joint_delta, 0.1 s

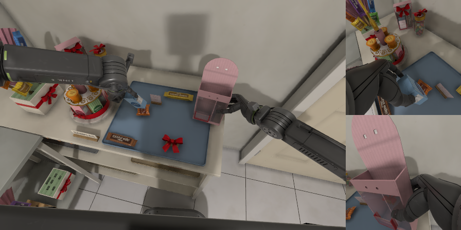R joints 23 59 -48 113 34 -24 94, 510 -151 135, 17 81 -56, 97 -24 -5, 42, tips 14 11 105, 17 66 106, 4 66 106, -10 66 103, -23 61 92. L joints 100 44 -120 113 -119 72 -20, 521 187 157, 25 -40 -88, -28 -90 33, 27, tips 13 -11 105, 13 -64 105, 5 -38 53, -9 -35 47, -18 -35 43. Torso joints 774. Base. Head 3 56. Camera 125 4 632, 56 3 -83, 6 -100 0

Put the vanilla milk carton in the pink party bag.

R499500500499500501500485t500531492i500482497m500490498r500495499l500500500 L487493533487529504593485t501489499i501511498m500500500r500500500l500501501 B500500500
